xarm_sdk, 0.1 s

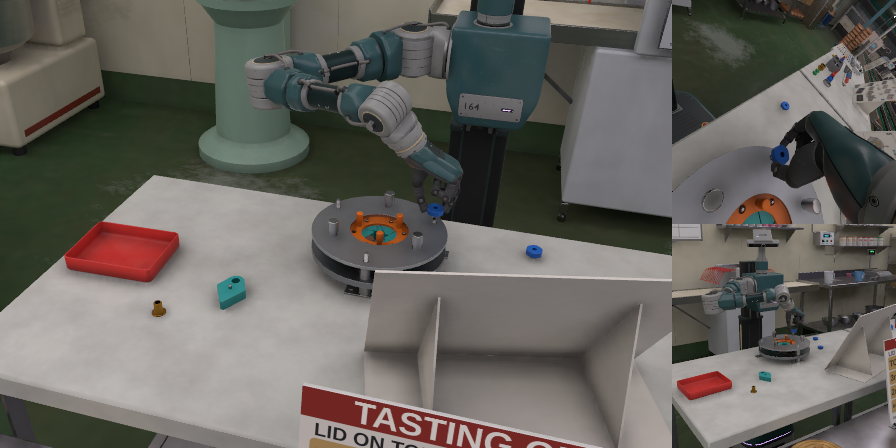R 431 -49 105, 0 1 -100, -24 97 0, 14, tips 16 27 124, 15 67 125, 6 45 63, -10 41 57, -22 41 51. Base. Camera 1511 37 718, -83 -21 -52, -26 97 2
arm.set_servo_cartesian([431.5, -49.2, 104.8, 179.8, 0.3, -165.9])
arm.set_gripper_position(124)
arm.move_thumb(15.6, 26.9, 124.1)
arm.move_index(15.5, 67.2, 125.4)
arm.move_middle(6.4, 44.6, 63.1)
arm.move_ring(-10.2, 41.4, 56.7)
arm.move_little(-21.8, 41.4, 51.1)
base.move(0.0, 0.0, 0.0)

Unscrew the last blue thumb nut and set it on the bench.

arm.set_servo_cartesian([431.3, -49.6, 112.5, 179.9, 0.2, -166.1])
arm.set_gripper_position(3)
arm.move_thumb(15.6, 38.9, 121.1)
arm.move_index(17.4, 53.2, 121.4)
arm.move_middle(6.5, 44.6, 63.2)
arm.move_ring(-10.1, 43.2, 55.8)
arm.move_little(-21.4, 41.6, 51.0)
base.move(0.1, -0.1, 0.0)
